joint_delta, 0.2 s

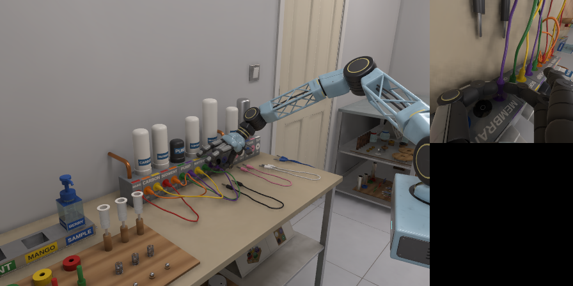R joints 60 69 56 85 -6 39 -97, 849 -186 850, 40 61 -68, 19 67 72, 7, tips 0 -18 157, 30 95 176, 0 12 160, -30 94 176. Torso joints 454. Base. Camera 244 987 1415, 43 -84 -33, -89 -46 0

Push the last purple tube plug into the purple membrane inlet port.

R495508502482500508497493t500523485i500499500m500465472r500500500 B500500500
